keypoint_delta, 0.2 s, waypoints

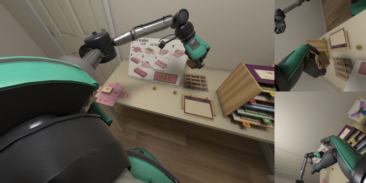R 419 95 98, -72 -18 67, 66 12 74, 96, tips 15 -12 123, 21 106 124, 4 106 125, -13 107 122, -28 104 102. L 282 283 425, 51 80 31, -33 -15 93, 32, tips 13 -15 124, 16 -78 125, 6 -45 63, -10 -43 56, -22 -42 51. Base. Head 45 45. Camera 514, -6 75 66, 100 7 0

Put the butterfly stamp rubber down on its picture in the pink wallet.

R499499500499501501500501500 L499500500505502486495497514t502485498i499515497m500501500r500500500l500500500 B436578446 E499500
